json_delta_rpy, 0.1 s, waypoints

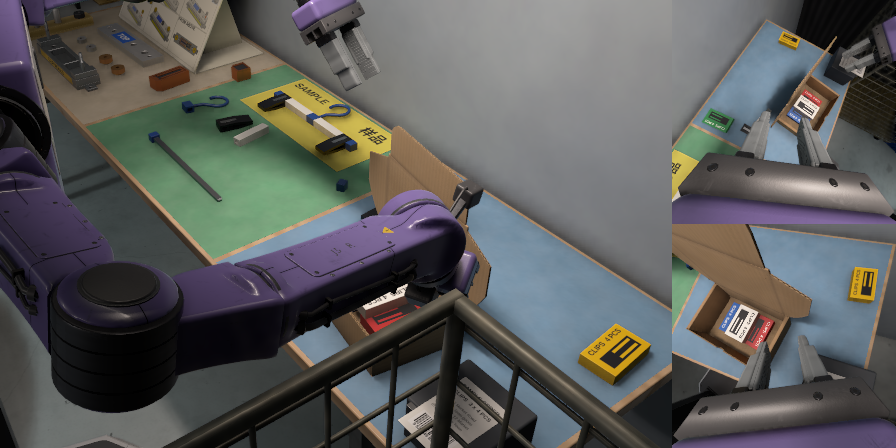R 546 -330 972, 41 41 -81, 68 -73 -3, 40. L 568 -5 1113, 31 -53 -79, -84 -54 3, 40. Base. Camera 149 -969 1632, 29 74 -60, 93 -36 1

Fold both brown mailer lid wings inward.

{"right": {"position": {"x": 11.2, "y": -16.4, "z": 23.3}, "rotation": {"roll": 0.8, "pitch": -1.1, "yaw": 16.2}}, "left": {"position": {"x": 20.5, "y": -58.9, "z": 0.6}, "rotation": {"roll": -1.8, "pitch": -2.0, "yaw": -15.1}}}
